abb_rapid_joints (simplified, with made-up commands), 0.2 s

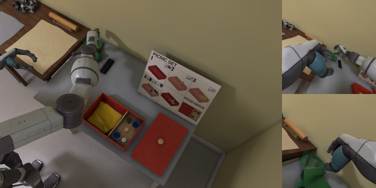R joints 76 24 -91 58 -5 -9 85, 951 -33 100, 45 25 -86, 76 40 51, 46, tips 21 25 153, 30 91 155, 6 91 154. L joints 28 54 -50 132 -7 -47 133, 558 77 231, 40 -78 -47, -89 -46 0, 37, tips 21 -29 153, 30 -87 155, 6 -87 155. Torso joints 554. Base. Camera 281 -810 1287, 38 23 -90, 54 -84 1
T_ROB_R: MoveAbsJ [75.7,23.8,-91.3,58.2,-5.2,-8.5,85.3], v10, fine, tool0;
T_ROB_R: g_MoveTo 45.6;
T_ROB_R: Set_thumb [21.0,25.0,153.3];
T_ROB_R: Set_index [29.8,91.0,154.6];
T_ROB_R: Set_middle [5.9,91.2,154.3];
T_ROB_L: MoveAbsJ [28.0,54.4,-50.3,132.4,-6.8,-47.0,132.7], v10, fine, tool0;
T_ROB_L: g_MoveTo 36.9;
T_ROB_L: Set_thumb [21.2,-29.3,152.9];
T_ROB_L: Set_index [30.2,-86.6,154.7];
T_ROB_L: Set_middle [6.0,-86.6,154.8];
Set_torso [554.0];
Set_base [0.0,0.0,0.0];

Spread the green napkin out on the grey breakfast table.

T_ROB_R: MoveAbsJ [81.2,23.4,-101.5,63.4,5.9,-20.7,86.6], v300, fine, tool0;
T_ROB_R: g_MoveTo 45.5;
T_ROB_R: Set_thumb [21.1,24.7,153.3];
T_ROB_R: Set_middle [5.9,90.9,154.3];
T_ROB_L: MoveAbsJ [28.1,54.3,-50.3,132.5,-6.7,-47.2,132.6], v10, fine, tool0;
T_ROB_L: g_MoveTo 37.4;
T_ROB_L: Set_thumb [21.5,-28.7,153.3];
T_ROB_L: Set_index [30.2,-86.5,154.7];
Set_base [0.1,0.1,0.0];
